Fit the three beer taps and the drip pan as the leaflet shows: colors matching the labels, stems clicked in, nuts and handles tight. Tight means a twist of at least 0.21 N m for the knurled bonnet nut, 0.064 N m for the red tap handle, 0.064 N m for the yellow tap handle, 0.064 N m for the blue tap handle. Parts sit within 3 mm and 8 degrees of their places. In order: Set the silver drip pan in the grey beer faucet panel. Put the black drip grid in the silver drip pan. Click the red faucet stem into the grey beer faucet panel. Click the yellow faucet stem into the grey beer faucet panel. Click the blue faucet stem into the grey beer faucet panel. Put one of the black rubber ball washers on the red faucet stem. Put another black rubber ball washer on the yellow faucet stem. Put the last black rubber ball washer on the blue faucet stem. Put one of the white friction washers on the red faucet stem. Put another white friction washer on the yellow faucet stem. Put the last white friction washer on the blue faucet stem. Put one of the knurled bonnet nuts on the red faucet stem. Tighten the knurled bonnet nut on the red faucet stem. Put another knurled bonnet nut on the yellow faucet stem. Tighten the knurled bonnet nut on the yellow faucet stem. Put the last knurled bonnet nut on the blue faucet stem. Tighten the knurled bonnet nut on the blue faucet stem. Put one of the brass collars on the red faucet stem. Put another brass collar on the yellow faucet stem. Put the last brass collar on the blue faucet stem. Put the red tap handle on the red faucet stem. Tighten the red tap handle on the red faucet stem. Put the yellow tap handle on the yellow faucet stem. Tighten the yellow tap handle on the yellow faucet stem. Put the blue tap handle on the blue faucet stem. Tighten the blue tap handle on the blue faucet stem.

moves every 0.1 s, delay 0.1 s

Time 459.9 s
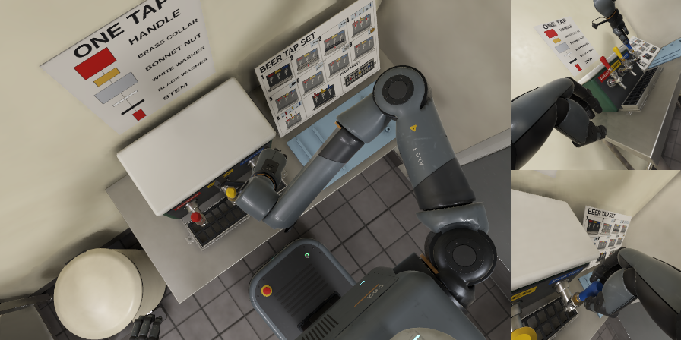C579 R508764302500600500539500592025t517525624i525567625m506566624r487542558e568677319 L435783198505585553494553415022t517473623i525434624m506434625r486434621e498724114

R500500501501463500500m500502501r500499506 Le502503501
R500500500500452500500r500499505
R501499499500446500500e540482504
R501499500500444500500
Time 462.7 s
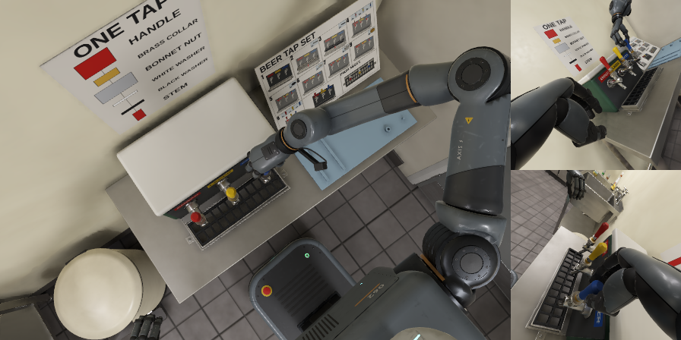C579 R508764302500600500405500470016t516530623i525564624m506561623r487540559e595658318 L436783198505585553494553415022t517473623i525434624m506434625r486434621e498724114

R498498500500556501500e496498500
R499499500501556501500r500501499e498520505
R500499500501556500500e493531508
R500499501500556499500
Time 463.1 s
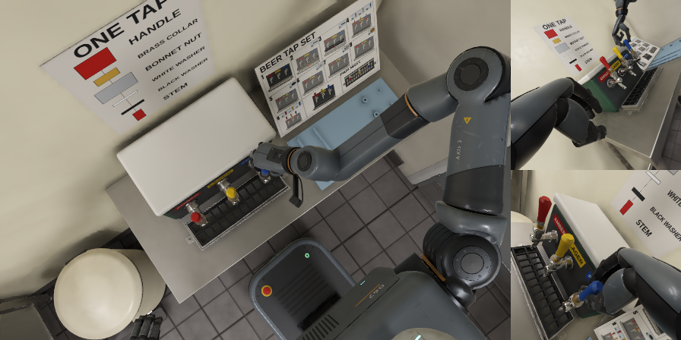C579 R508764302499600499414500551016t516529623i525563624m506560623r487542557e595658318 L436783198505585553494553416022t517473623i525434624m506434625r486434621e498724114

R499499501500556500500
R499499500501556500500e453516500
R499499500501556500500
R499499500501554499500t503510498i500496499m500497499r500501499e460519495
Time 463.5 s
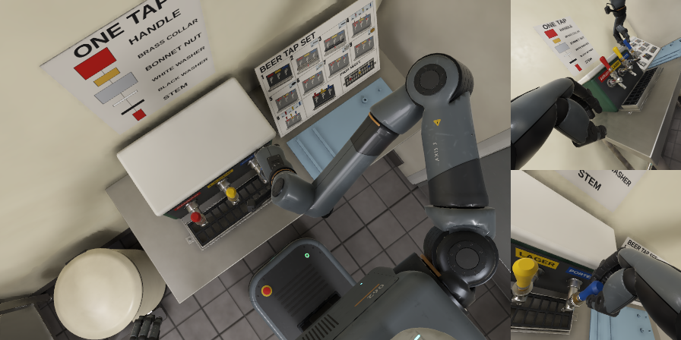C579 R508764302499600499480501598016t515529623i525563624m506561623r487542557e581668321 L435783198504585553494553415022t517473623i525434624m506434625r486434621e499724114

R500499501501545499500t502504500i500499500m500498500 L501500502
R501498501501534499500t502499500i500501500m500499500r500499500e479509495
R500499500500520500500t502499500i500502500m500501500r500499501
Rt502499500i500502500m500503500 L500500500
